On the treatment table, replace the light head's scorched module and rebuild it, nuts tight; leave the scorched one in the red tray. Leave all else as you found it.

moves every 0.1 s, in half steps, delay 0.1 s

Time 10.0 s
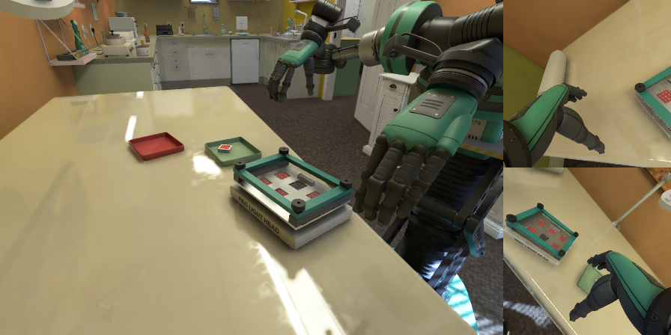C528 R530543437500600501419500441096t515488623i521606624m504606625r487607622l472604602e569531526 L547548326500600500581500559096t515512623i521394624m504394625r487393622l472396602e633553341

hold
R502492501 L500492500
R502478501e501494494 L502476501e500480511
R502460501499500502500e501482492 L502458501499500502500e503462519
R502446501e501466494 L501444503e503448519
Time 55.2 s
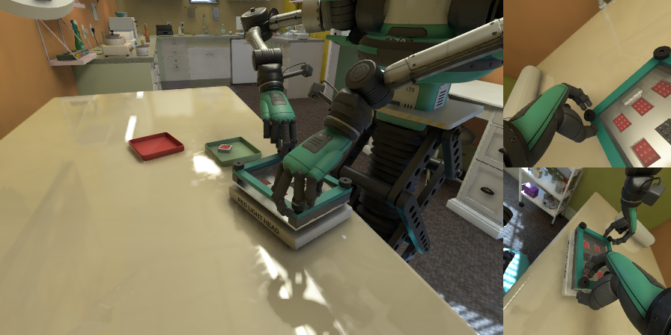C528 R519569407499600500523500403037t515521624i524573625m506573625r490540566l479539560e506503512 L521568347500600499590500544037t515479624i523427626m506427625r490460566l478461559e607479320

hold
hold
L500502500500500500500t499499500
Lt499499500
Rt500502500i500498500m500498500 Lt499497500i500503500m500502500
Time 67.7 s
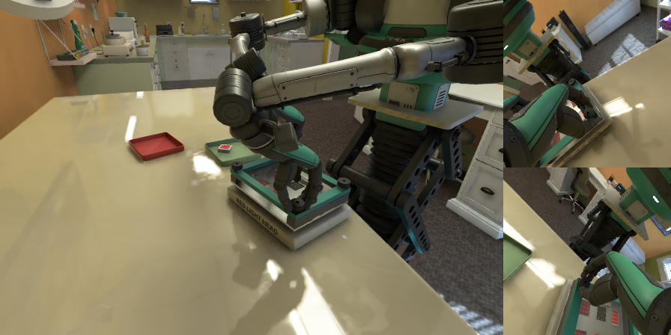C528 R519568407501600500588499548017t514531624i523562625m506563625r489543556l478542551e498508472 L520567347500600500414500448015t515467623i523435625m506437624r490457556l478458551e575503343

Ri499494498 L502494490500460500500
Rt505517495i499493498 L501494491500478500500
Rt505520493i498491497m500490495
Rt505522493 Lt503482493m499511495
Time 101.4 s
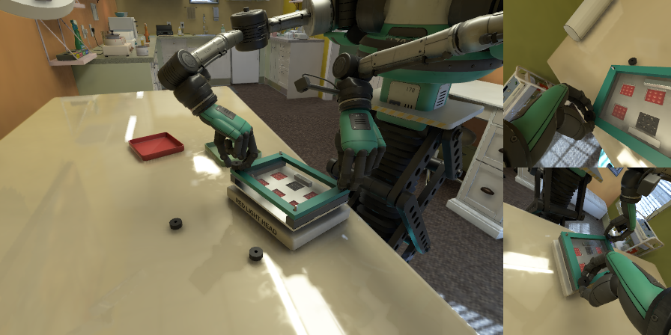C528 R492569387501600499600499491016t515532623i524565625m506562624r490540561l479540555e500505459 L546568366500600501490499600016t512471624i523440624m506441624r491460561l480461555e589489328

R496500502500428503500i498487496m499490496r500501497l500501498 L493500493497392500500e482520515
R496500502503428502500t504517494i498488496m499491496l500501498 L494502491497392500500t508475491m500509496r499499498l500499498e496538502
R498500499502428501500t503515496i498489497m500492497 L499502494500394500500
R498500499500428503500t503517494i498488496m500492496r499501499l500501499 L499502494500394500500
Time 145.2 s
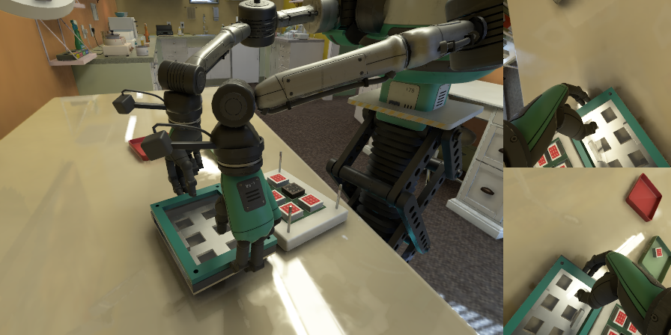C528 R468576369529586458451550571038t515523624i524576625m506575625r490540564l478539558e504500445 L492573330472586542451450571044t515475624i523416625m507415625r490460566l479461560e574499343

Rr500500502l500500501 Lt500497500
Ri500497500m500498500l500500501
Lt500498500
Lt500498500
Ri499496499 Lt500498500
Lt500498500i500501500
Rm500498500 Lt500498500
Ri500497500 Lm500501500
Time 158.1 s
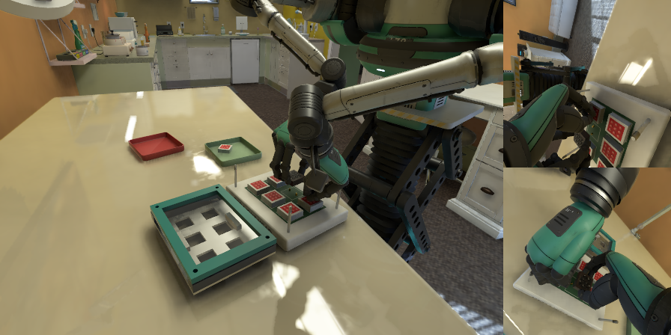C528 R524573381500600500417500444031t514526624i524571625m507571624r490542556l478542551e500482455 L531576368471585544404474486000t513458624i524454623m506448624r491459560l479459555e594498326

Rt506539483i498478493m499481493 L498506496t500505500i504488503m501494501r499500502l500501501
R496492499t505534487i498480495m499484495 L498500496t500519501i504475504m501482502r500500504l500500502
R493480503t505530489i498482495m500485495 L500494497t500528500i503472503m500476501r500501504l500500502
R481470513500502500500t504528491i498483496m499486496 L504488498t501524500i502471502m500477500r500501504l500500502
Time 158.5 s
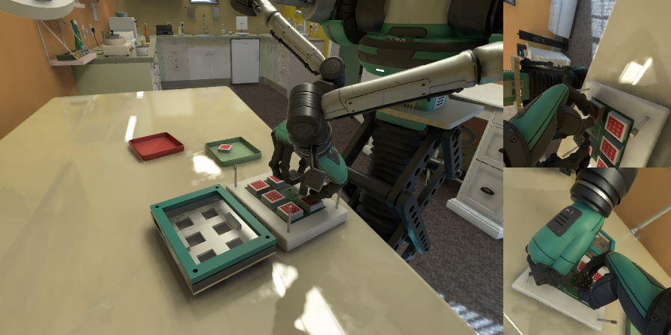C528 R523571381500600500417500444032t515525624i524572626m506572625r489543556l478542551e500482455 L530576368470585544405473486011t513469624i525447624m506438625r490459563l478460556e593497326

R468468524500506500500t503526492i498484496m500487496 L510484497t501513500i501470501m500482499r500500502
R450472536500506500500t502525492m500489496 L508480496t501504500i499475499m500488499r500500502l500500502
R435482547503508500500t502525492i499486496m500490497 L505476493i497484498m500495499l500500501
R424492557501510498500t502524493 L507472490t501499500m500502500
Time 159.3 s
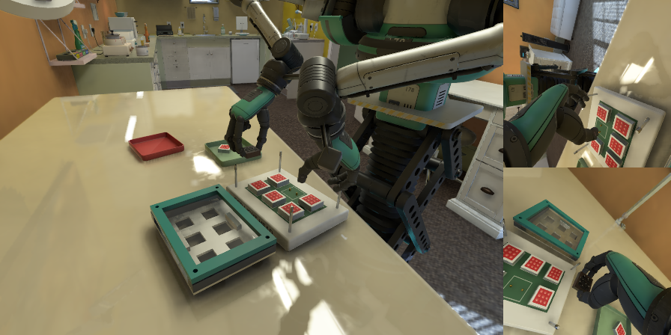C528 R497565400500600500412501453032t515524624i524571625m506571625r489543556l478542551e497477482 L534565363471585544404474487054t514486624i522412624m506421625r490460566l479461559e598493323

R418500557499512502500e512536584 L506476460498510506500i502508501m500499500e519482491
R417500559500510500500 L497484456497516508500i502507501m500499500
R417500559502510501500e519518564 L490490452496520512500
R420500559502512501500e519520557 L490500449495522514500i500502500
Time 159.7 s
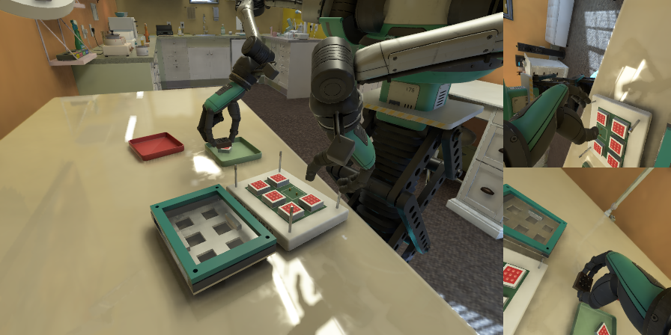C528 R480565413500600500408500461032t515524624i524571625m506571625r489543556l478542551e500483500 L534560354470584545405468496049t515485624i524420625m507421625r490460566l479461559e603489321

R421498557500512500500 L486500446494524515500
R420500559500510500500 L483500447494526515500
R418498558499510502500 L482498449494524515500
R418500558499512502500t502522494 L484500450493524517500
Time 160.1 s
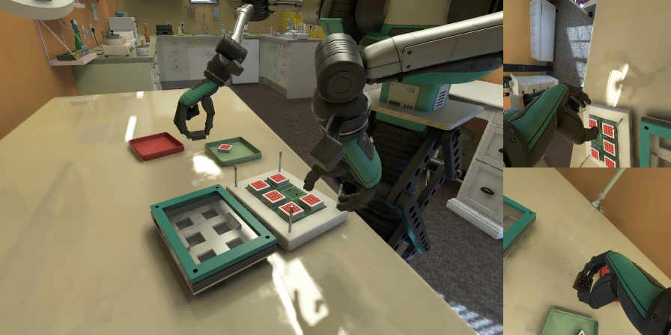C528 R462565426500600501405501468032t515524624i524571625m506571625r489543556l478542551e504486511 L531560343469582548411458515048t515485624i524422625m507421625r490460566l479461559e604489320

R417498559499512502500 L485500448493524517500
R419498560500510500500 L485500448493524517500
R420500559502510501500m500491497 L485500448493524517500
R422504555502510501500e500496500 L485500448493524517500
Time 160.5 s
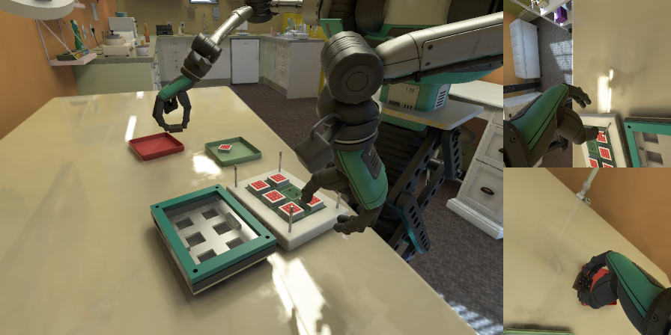C528 R444565439500600500403500476032t515524624i524571625m506571625r489543556l478542551e506488516 L528560331468581550421448532048t515485624i523422625m507421625r490460566l479461559e605489320

R427508552499510502500 L483500447493522517500
R437516544499508502500 L483500447493522517500
R449530538 L485500448493524517500
R459542530502502501500e490520483 L485500448492524519500
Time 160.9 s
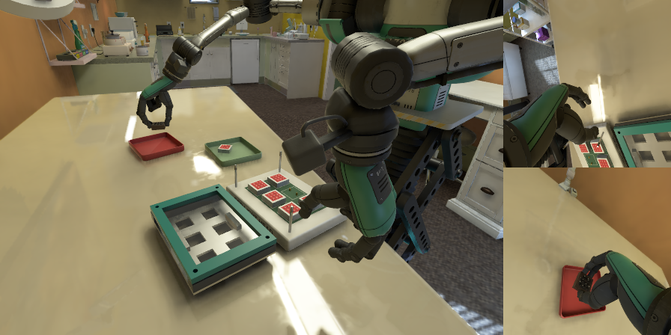C528 R430568450500600500402500482032t515524624i524571625m506571625r489543556l478542551e506488515 L525560320466579551435441548048t515485624i523422625m507421625r490460566l479461559e606489319

R467550523 L486500451493522517500
R473548520 L486498454494520515500
R477540516 L489500460495518514500
R485528511 L491500471496512512500
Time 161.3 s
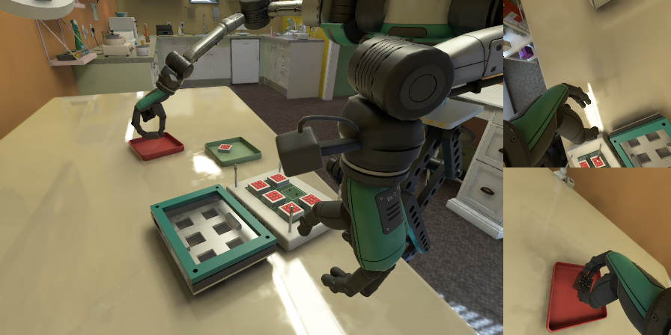C528 R423578455500600501402500483032t515524624i524571625m506571625r489543556l478542551e504492511 L522560310466577553451437560048t515485624i523422625m507421625r490460566l479461559e607490319

R491516506 L495498482497506508500
R497506505
hold
hold
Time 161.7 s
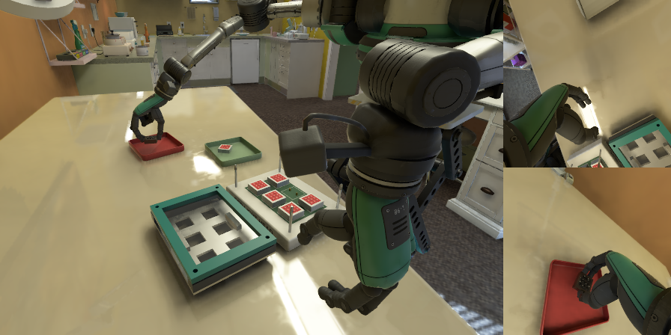C528 R421581456500600501402500483032t515524624i524571625m506571625r489543556l478542551e503493509 L521560306464577553457436563048t515485624i523422625m507421625r490460566l479461559e608490318

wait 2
R500498500498500499500 L500500500
R500500500
R500504503
R504510505
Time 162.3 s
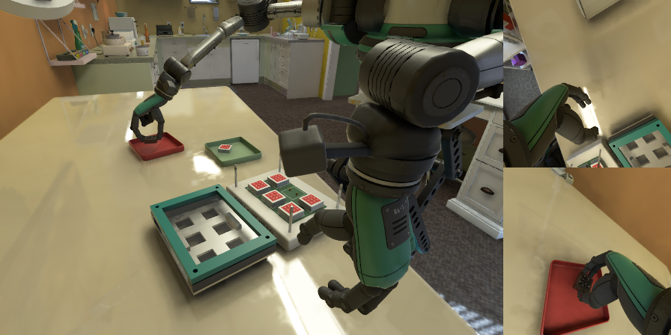C528 R421581456500600500402500483032t515524624i524571625m506571625r489543556l478542551e503493509 L521560306464577553457436563048t515485624i523422625m507421625r490460566l479461559e608490318

R504516508
R504520508
R503520507
R501518506
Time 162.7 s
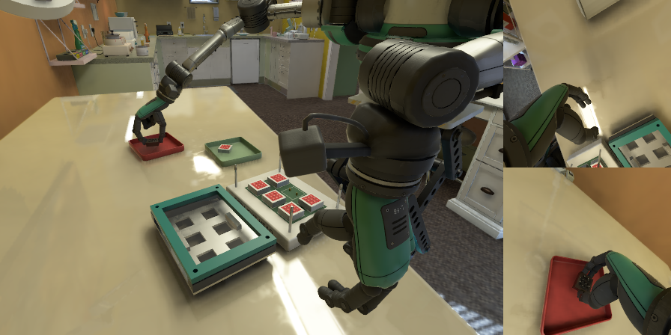C528 R422585458500600500402500483032t515524624i524571625m506571625r489543556l478542551e503494509 L521560306464577553457436563048t515485624i523422625m507421625r490460566l479461559e608490318

R500514503
R502510501
R501506498
R500504500
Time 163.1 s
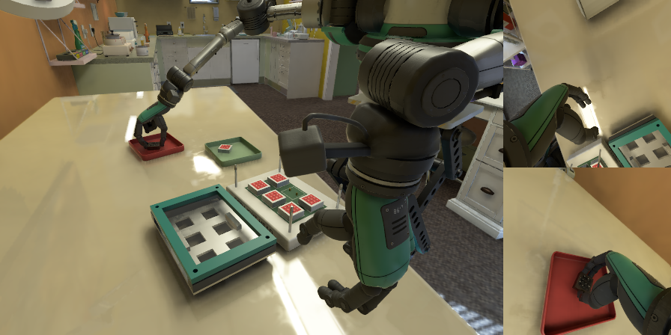C528 R422588458500600500402500483032t515524624i524571625m506571625r489543556l478542551e503496509 L521560306464577553457436563048t515485624i523422625m507421625r490460566l479461559e608490318

hold
R502504501
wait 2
Rt500512498i500494499m500495499
Rt500501500i500499500m500499500
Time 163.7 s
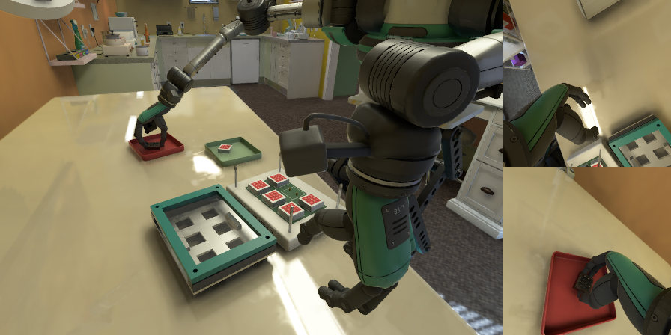C528 R422588458500600500402500483032t514524624i524571625m506571625r489543556l478542551e503496509 L521560306464577553457436563048t515485624i523422625m507421625r490460566l479461559e608490318

Rt500499500i500501500m500501500
Rt500499500i500502500m500502500
Rt500499500i500502500m500502500
Rt500498500i500503500m500503500
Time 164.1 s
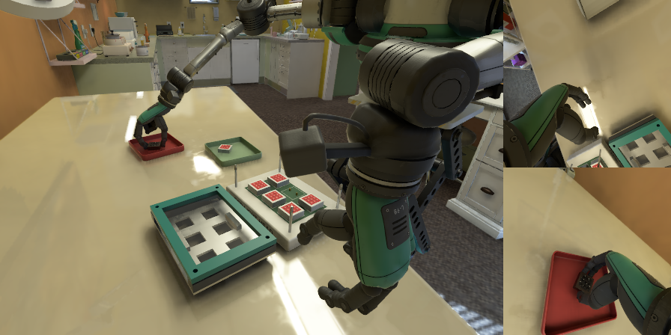C528 R422588458500600500402500483037t514521625i524573626m506573625r489543556l478542551e503496508 L521560306464577553457436563048t515485624i523422625m507421625r490460566l479461559e608490318

Rt500496500i500504500m500503500
Rt500495500i500502500
Rm500499500
Rt501496500
R500498500
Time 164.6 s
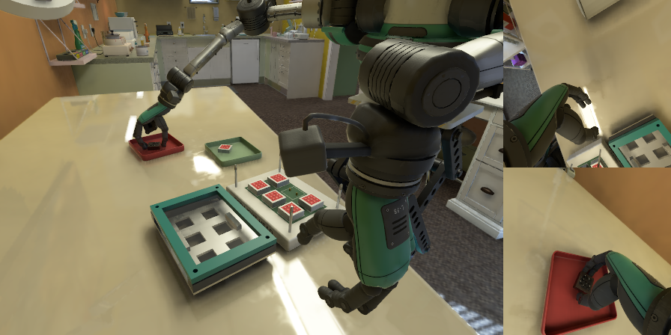C528 R422588458500600500402500483043t514518625i524576626m506576625r489543556l478542551e503496508 L521560306464577553457436563048t515485624i523422625m507421625r490460566l479461559e608490318

R500496500
R503488500t500500499
R506478499t500501500m500501500r500500503l500500503
R516466499500504500500t500502500r500498506l501498505
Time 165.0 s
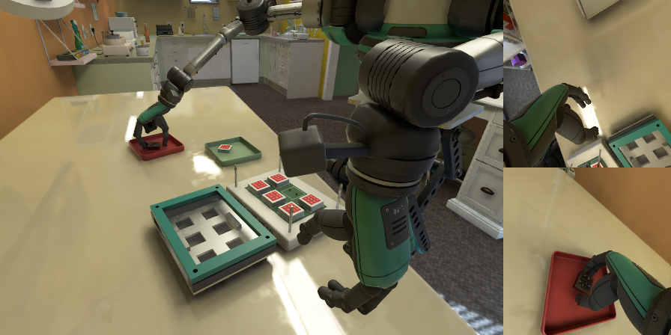C528 R422587458500600500402500483045t515516624i524576626m506574625r489543556l478542551e503495509 L521560306464577553457436563048t515485624i523422625m507421625r490460566l479461559e608490318

R526456498500506500500r500499504l501496504
R541452497500508500500r501497504l501498504
R556454497500512500500r501498504l500500502
R571460496500516500500l500500502
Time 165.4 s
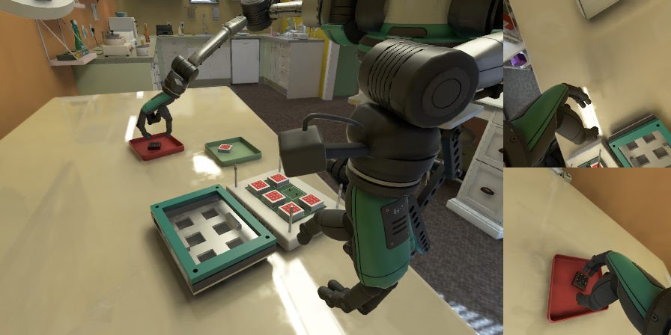C528 R428579458500600500401500487043t515517624i524576626m506575625r490541561l478539556e506493515 L521560306464577553457436563048t515485624i523422625m507421625r490460566l479461559e608490318

R583468492501518498500r500500502l500500502
R592476494501522498500r500501502
R598486493501524498500
R598496493501524498500l501500501
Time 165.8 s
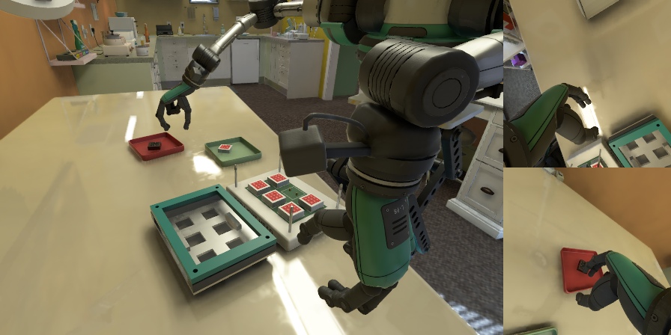C528 R445572456499600500400499500043t515518624i524576626m506575625r490540565l478539558e512492524 L521560306464577553457436563048t515485624i523422625m507421625r490460566l479461559e608490318

R593504492500522497500
R587514495500518497500
R578522496501514498500
R568528497501510498500
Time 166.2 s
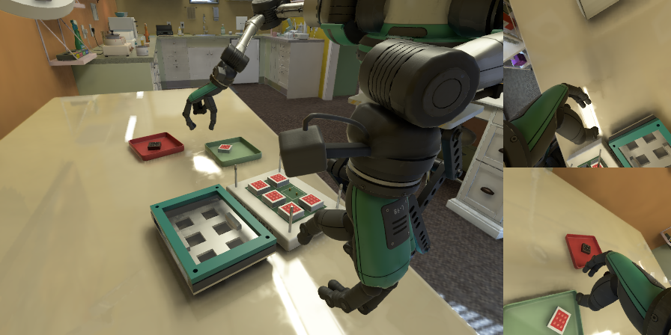C528 R464572455499600500401499516043t515518624i524576626m506575625r491541566l479539559e515493527 L521560306464577553457436563048t515485624i523422625m507421625r490460566l479461559e608490318

R555530495501506498500e489502488
R542532495e488500486
R529528496
R520522499
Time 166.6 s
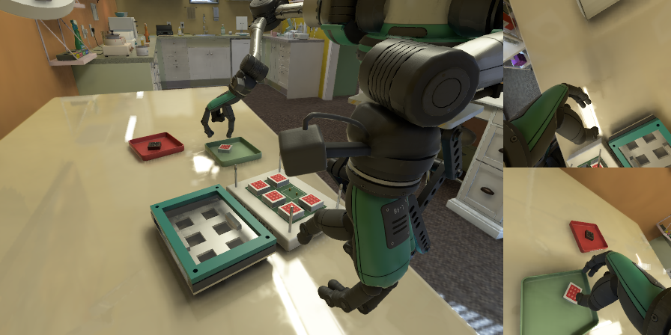C528 R477578454499600500402499521043t515518624i524576626m506575625r491541566l479539559e513494525 L521560306464577553457436563048t515485624i523422625m507421625r490460566l479461559e608490318

R513514499
R507508500
hold
hold
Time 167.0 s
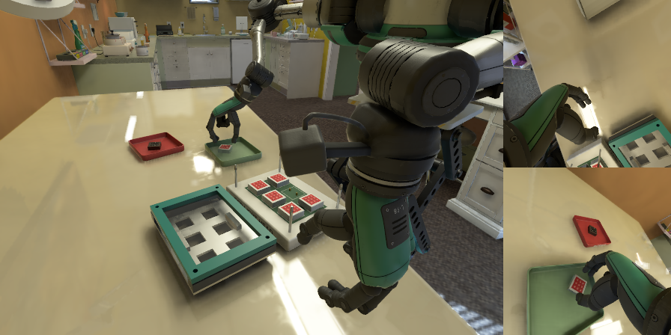C528 R480582453500600501402500521043t515518624i524576626m506575625r491541566l479539559e512494524 L521560306464577553457436563048t515485624i523422625m507421625r490460566l479461559e608491318

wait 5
R502498501
hold
R502498501
hold
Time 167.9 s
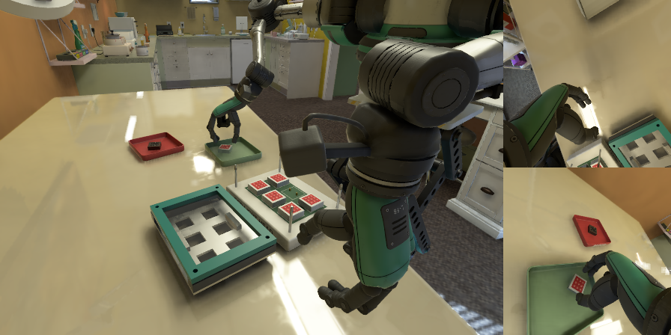C528 R480581454500600501402500521043t515518624i524576626m506575625r491541566l479539559e512494524 L521560306464577553457436563048t515485624i523422625m507421625r490460566l479461559e608491318

hold
R500502500
R500508500
R498514499
R498518499
R498520499
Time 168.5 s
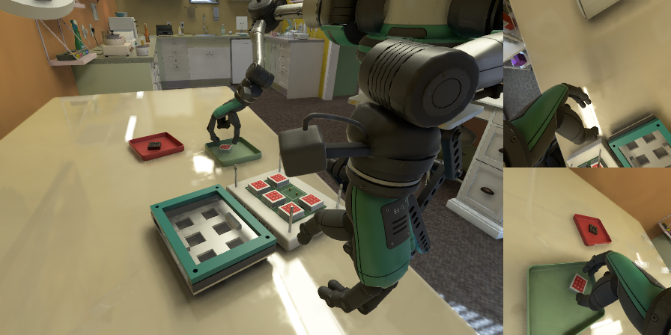C528 R480583454500600501402500521043t515518624i524576626m506575625r491541566l479539559e512495523 L521560306464577553457436563048t515485624i523422625m507421625r490460566l479461559e608491318

R500520500
R500518500
R500512500498502499500
R500508500
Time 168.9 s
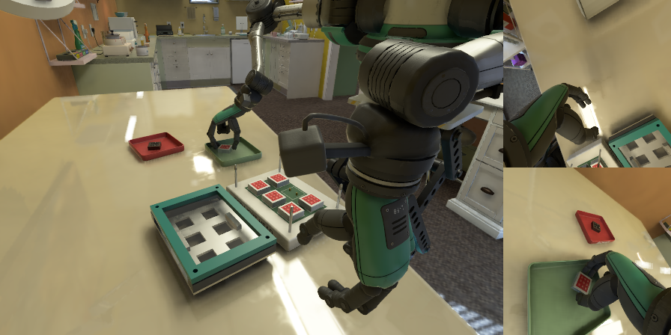C528 R480587454500600501402500521043t515518624i524576626m506575625r491541566l479539559e510496521 L521560306464577553457436563048t515485624i523422625m507421625r490460566l479461559e608491318

R500504500500500500500
Rm500501500e502506501
hold
hold
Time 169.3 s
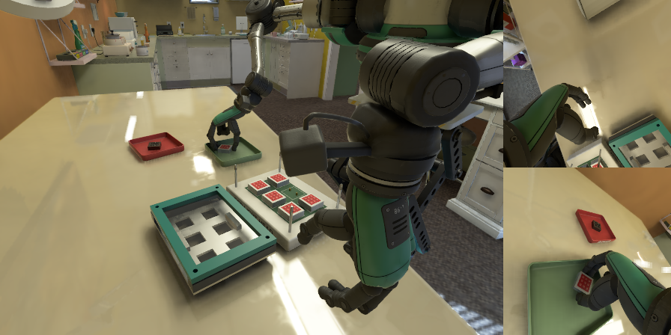C528 R479588454500600500402500522043t515518624i524576625m506575625r491541566l479539559e510496521 L521560306464577553457436563048t515485624i523422625m507421625r490460566l479461559e608491318

hold
Rt500505500i500495500m500496500
hold
Rt500505500i500494500m500496500
Rt500504500i500494500m500496500
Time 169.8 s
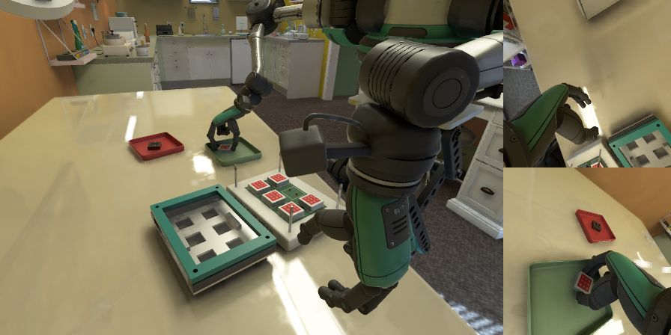C528 R479588454500600500402500522038t515520624i524573626m506573625r491541566l479539559e510497521 L521560306464577553457436563048t515485624i523422625m507421625r490460566l479461559e608491318

Rt500499500i500494500m500496500
Rt500503499i500497499m500499500
Rt501512498i499495499m500497499r499500498l500500499
Rt502521495i499493498m500494498r499500497l500500497
Rt502522495i499491498m500492498
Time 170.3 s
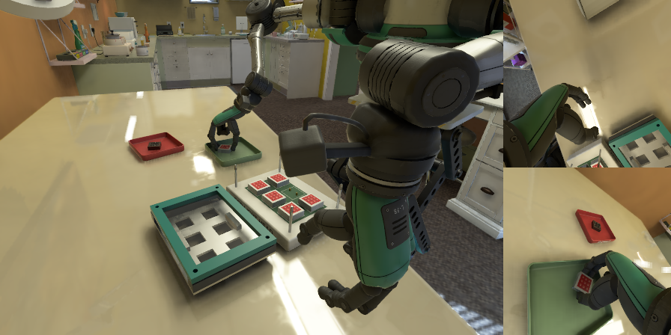C528 R479588454500600500402500522035t515521624i524570626m506571625r490541566l479539559e510497521 L521560306464577553457436563048t515485624i523422625m507421625r490460566l479461559e608491318

Ri499489497m500491497r500500497
Ri498488497m500490497r500500497l501501498
R502498501l501501498
R502490501r500500497l501501498
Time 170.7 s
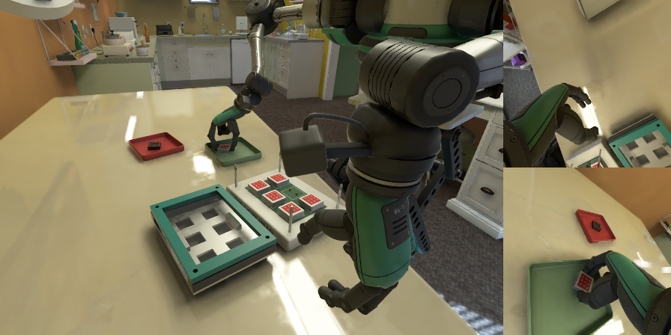C528 R479588454500600500402500522033t515523624i524570625m506571625r490540562l479540556e510497521 L521560306464577553457436563048t515485624i523422625m507421625r490460566l479461559e608491318

R500478500l500500498
R501466498r500501497l500500498
R502454497501500496500
R505450489499500487500r500501498l500501498
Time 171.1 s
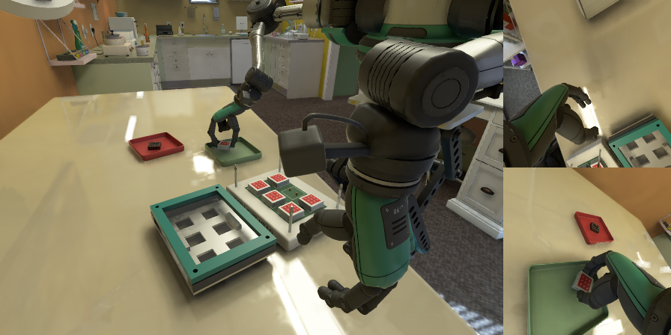C528 R480584454500600500402500522033t515523624i523570625m506570625r490540559l479540553e512496523 L521560306464577553457436563048t515485624i523422625m507421625r490460566l479461559e608491318

R508452481499500480500
R513456475500498473500r500501498
R516462470498496464500
R517466465499498460500
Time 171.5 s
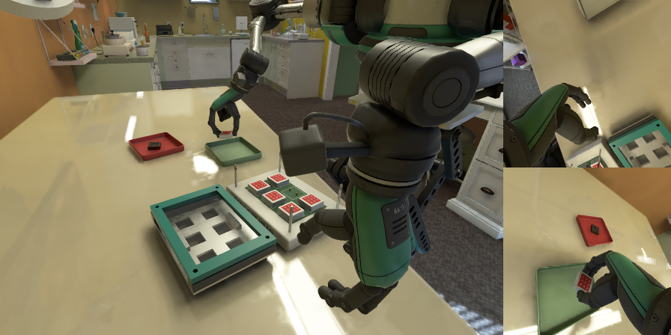C528 R482574450514599500403514521033t515523624i523570625m506570625r490541557l478541552e512493524 L521560306464577553457436563048t515485624i523422625m507421625r490460566l479461559e608491318

R518466464499498460500
R518466464499498460500
R520466465497498459500
R520466465497500459500
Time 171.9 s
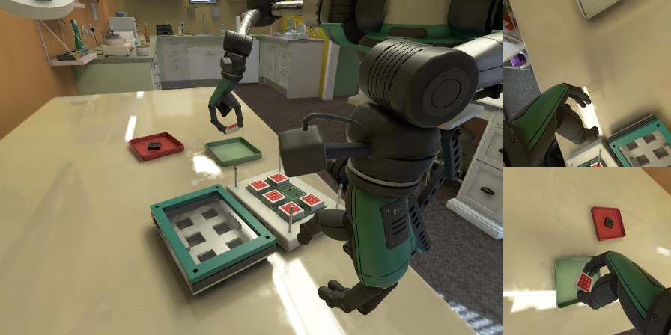C528 R487567442542591499411542519033t515523624i523570625m506570625r490542556l478541551e508491519 L521560306464577553457436563048t515485624i523422625m507421625r490460566l479461559e608490318

R520468465496500461500
R520468465496498461500
R520470465497498459500
R519472467498498462500
